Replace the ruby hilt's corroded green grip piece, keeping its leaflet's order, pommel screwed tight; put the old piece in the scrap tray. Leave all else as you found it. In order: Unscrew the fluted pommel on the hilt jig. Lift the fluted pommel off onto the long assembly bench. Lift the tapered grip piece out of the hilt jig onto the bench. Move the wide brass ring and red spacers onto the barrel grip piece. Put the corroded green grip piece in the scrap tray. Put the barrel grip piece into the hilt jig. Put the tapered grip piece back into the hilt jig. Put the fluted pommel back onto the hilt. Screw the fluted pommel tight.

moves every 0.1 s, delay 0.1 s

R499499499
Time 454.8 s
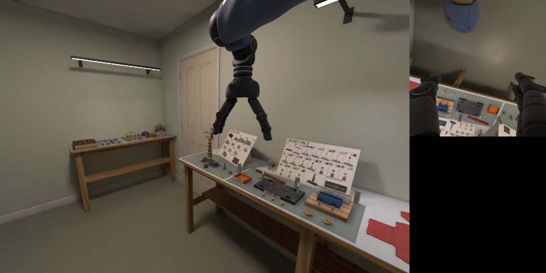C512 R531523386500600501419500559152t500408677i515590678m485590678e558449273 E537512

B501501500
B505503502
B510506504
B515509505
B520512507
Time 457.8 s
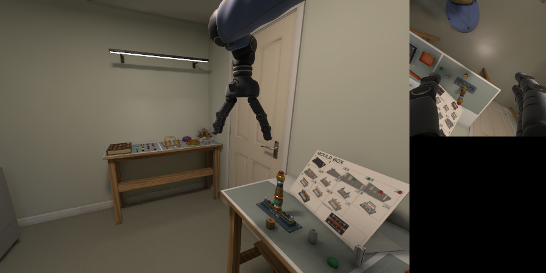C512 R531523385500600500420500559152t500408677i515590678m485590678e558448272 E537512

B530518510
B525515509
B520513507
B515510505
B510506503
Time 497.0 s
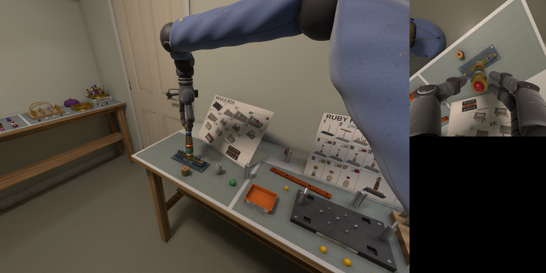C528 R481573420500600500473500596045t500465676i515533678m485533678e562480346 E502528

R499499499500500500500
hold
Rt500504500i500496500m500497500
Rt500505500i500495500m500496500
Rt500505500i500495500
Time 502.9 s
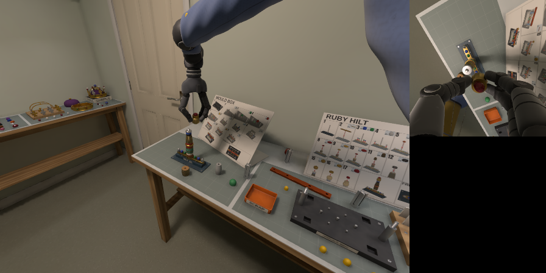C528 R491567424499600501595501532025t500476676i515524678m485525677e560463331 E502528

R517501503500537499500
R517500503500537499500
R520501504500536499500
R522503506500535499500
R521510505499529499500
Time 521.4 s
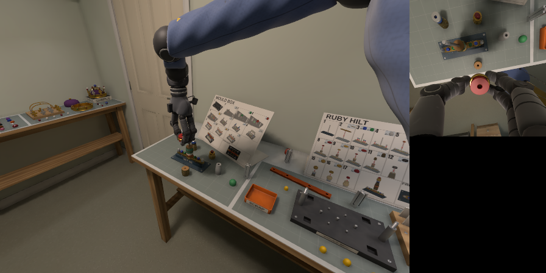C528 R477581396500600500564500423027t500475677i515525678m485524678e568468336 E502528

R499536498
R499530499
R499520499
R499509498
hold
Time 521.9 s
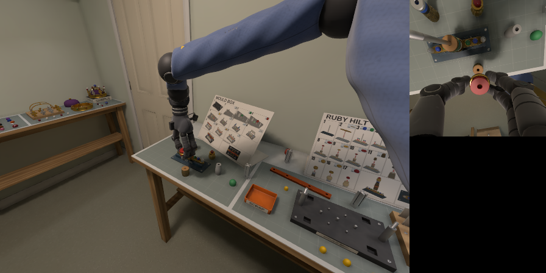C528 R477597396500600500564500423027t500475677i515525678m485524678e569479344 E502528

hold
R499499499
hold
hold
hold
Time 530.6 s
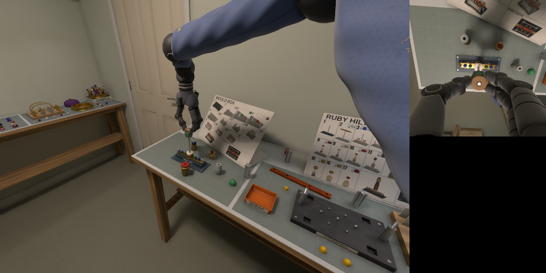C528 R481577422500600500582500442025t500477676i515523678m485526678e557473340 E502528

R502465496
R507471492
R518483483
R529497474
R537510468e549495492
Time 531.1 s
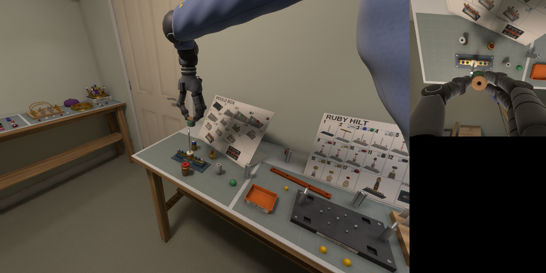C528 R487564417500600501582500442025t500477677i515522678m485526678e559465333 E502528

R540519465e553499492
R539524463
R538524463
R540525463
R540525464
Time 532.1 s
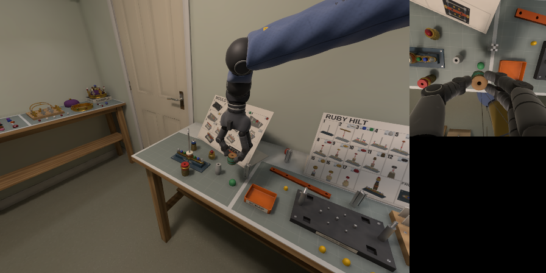C528 R532591378500600501582501442025t500477677i515522678m485526678e619469319 E502528

R539525464e542515484
R538525464e543519484
R534521468e547531490
R526516476e538529494
R516510485e522517495
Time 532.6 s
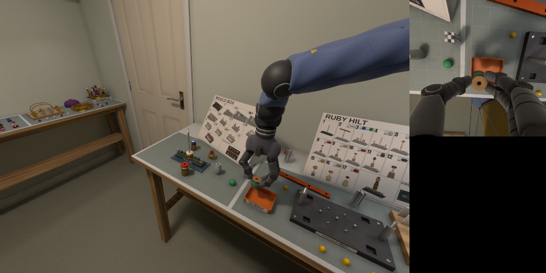C528 R550603362500600501582501443025t500477677i515522678m485526678e638478313 E502528

R506504492e509506497
Rm500489496e503502499
R499498499
hold
hold
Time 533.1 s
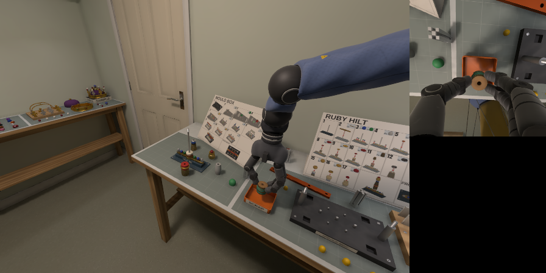C528 R553605360500600500582500443025t500477677i515522678m485526678e643482312 E502528

hold
hold
R499504500
R500511500
R501518500
R501521499500500501500
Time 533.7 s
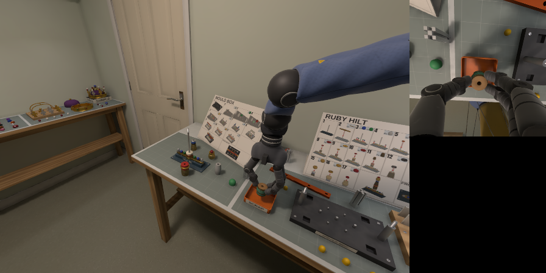C528 R553610360500600500582500443025t500477677i515522678m485526678e643485314 E502528

R500518499e504512507
R499512499
R498507499
R499505499
R499502499
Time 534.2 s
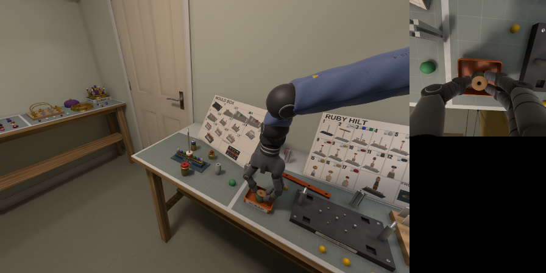C528 R553617360500600500582500443025t500477677i515522677m485526678e643488317 E502528

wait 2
Rt500506498i500496499m500494498
Rt500499500i500499500m500499500
Rt500498500i500501500m500501500
Rt500497500i500503500m500503500
Rt500497500i500504500m500504500
R499498498t500491500i500509500m500508500
R499491498t500487500i500512500m500511500
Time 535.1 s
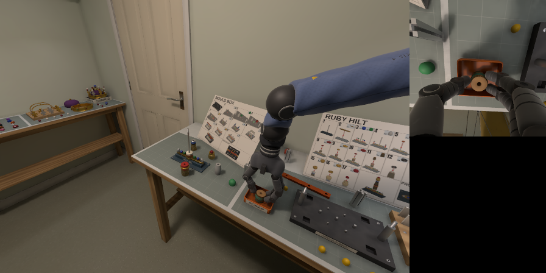C528 R553617360500600500582500443035t500471677i515527678m485531678e643489317 E502528

R499483499t500490500m500507500
R496473501m500503500
R491467504500501500500e493483491
R478469510500502499500
R464476516500503499500
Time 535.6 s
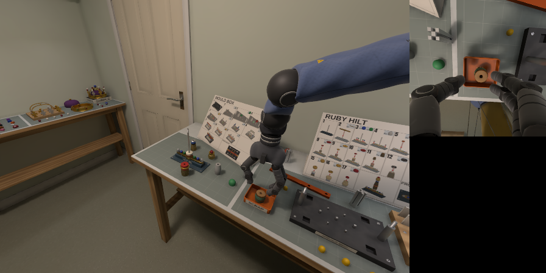C528 R549604362500600500581501442053t500461677i515537678m485538678e639481314 E502528

R453479522500503500500
R449479525500505500500e457487524
R447478525500506500500e453487523
R446478524500506500500e453490522
R447478524501506500500e454493520
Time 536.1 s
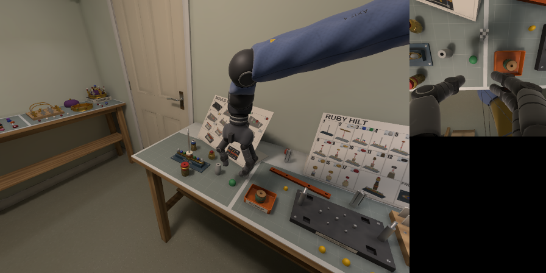C528 R526595373500600500576499435053t500461677i515537678m485538678e620475324 E502528

R447478525501506501500e453493518
R446479525501506501500
R447479525501506500500
R447478525501506500500
R447479524501505501500e448497511
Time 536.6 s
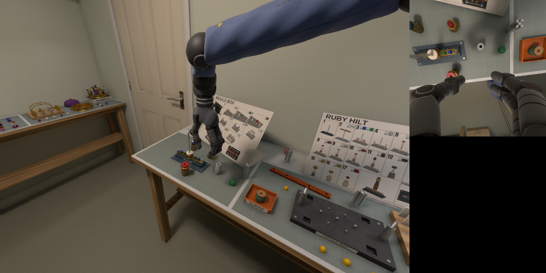C528 R498583387500600500569499427053t500461677i515537678m485538678e593471333 E502528

R454485521501504501500
R462493517501503500500
R474507511
R485521506
R494528502
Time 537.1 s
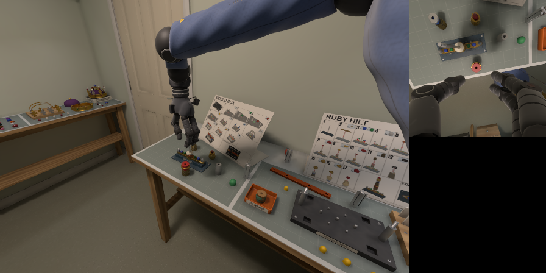C528 R479581397501600500564499423053t500461677i515537678m485538678e571471338 E502528

R498530499
R500531498
R499530499
R499527499e501515511
R499520499e500511508
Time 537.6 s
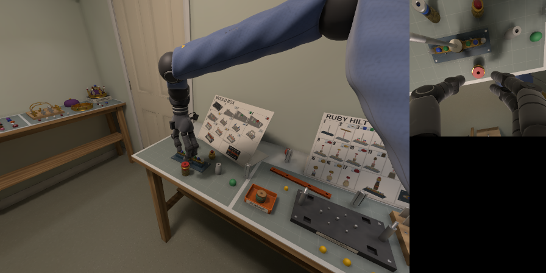C528 R477599397500600500564500423053t500461677i515537678m485538678e570481346 E502528

R499510498e501507505
Re501504502
hold
hold
hold
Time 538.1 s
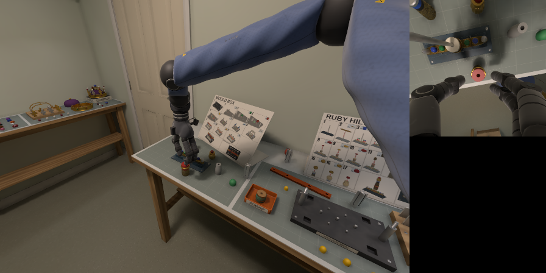C528 R477602397500600500564500423053t500461677i515537678m485538678e570482347 E502528

R499505500
R499511499
R499521499
R499527499
R499527499
R499523499
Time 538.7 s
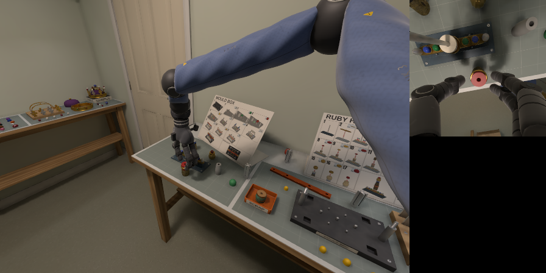C528 R477612397500600500564500423053t500461677i515537678m485538678e570489351 E502528

R500517498
R500512498
R499506499
hold
R499499499
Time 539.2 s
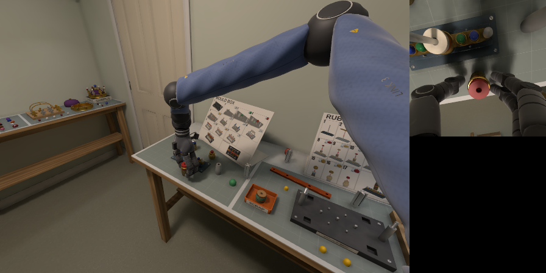C528 R477619397500600500564500423053t500461677i515537678m485538678e570493353 E502528

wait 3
Rt500505500i500496501m500495500
hold
Rt500505500i500496500m500495500
Rt500505500i500494500m500495500
Rt500505500i500494500m500495500
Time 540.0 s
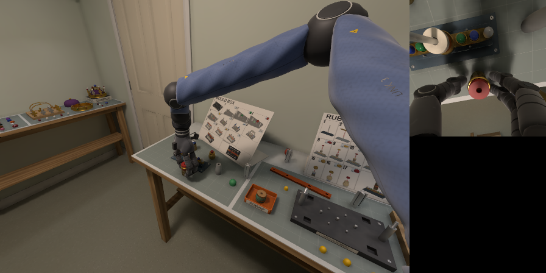C528 R477619397500600500564500423044t500466677i515533678m485533678e570493353 E502528

Rt500505500m500495500
Rt500505500i500495500m500495500
Rt500505500i500494500m500495500
Rt500501500m500495500
Ri500494500m500495500
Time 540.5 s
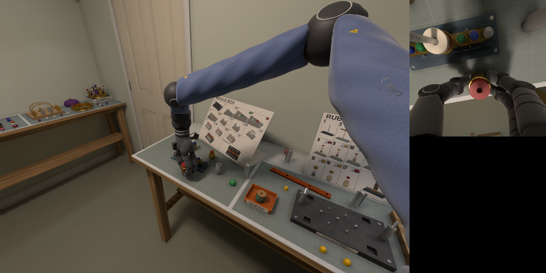C528 R477619397500600500564500423030t500473677i515525678m485526678e570493353 E502528

Rt500505498i500497499m500498499
Rt500511497i500495498m500496498
Rt500515495i500493497m500493497
Rt500513496i500492497
R499495499i500491497m500491498
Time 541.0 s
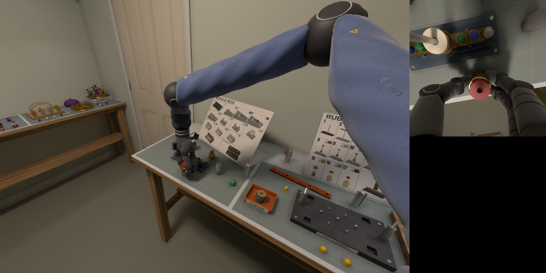C528 R477619397500600500564500423028t500474677i515524678m485525678e570493353 E502528

R499489499e499494497
R499479499e500489494
R499468499e501484491
R499455500e501478487
R499446500e500474483
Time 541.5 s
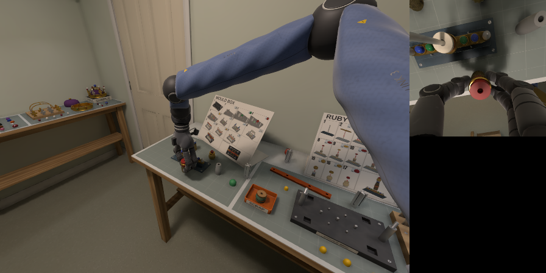C528 R477609397500600500564500423027t500474676i515524678m485525678e570485348 E502528

R499442499e498472481
R498442499e496473480
R499442502e493473481
R499446506e491476482
R501453515499497500500e486481485
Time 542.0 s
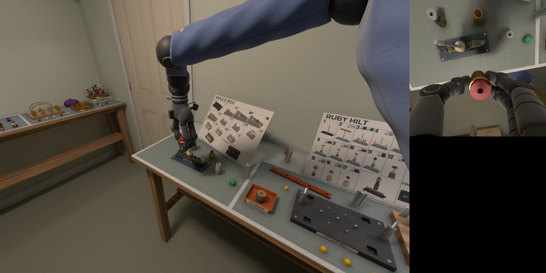C528 R478579398500600501564501423027t500474676i515524678m485525678e569470338 E502528

R502464528499492500500e479488490
R504474538500487500500e472493495
R504482544501483500500
R504490539501485499500
R503499527501492499500
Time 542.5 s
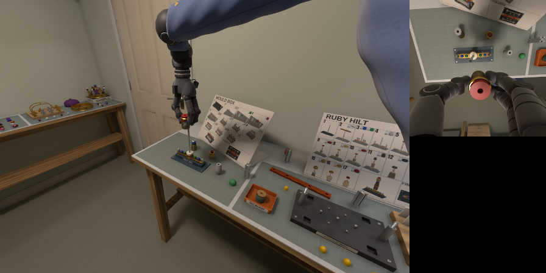C528 R480564416499600499579500438027t500474676i515524678m485525678e556466334 E502528

R501507514501497500500
R501511505501499500500
R500509501
hold
hold
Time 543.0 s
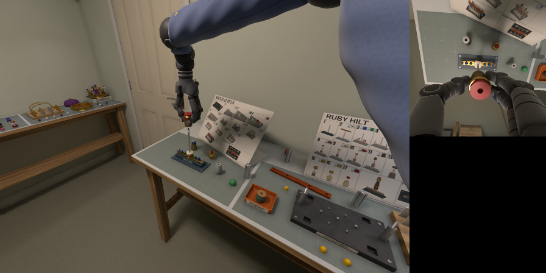C528 R481568422500600500582500442027t500474676i515524678m485525678e554468336 E502528

hold
hold
hold
R499501498
R499504497
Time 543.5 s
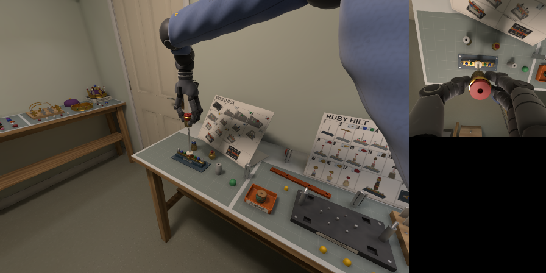C528 R481569421500600500582500442027t500474676i515524678m485525678e555468337 E502528

R499505497
R499504498
R499504499
R499504499
hold
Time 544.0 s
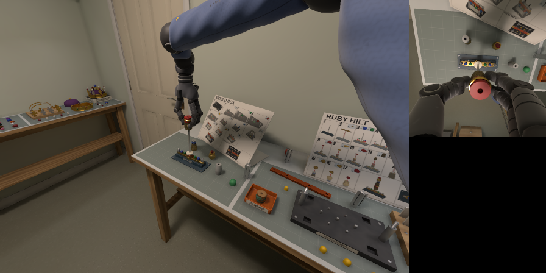C528 R481572421500600500582500442027t500474676i515524678m485525678e556469337 E502528

hold
hold
R499502498
R499507499
R499512499
R498514499
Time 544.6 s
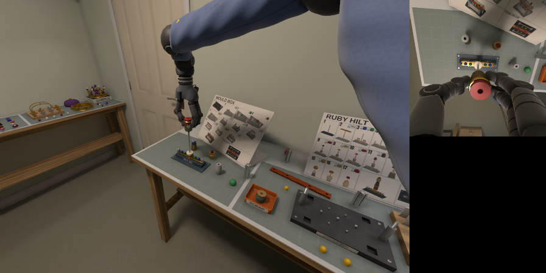C528 R481574421500600500582500442027t500474676i515524678m485525678e557471339 E502528

R498512499
R499508499
R499507499
R499507499
R499507499
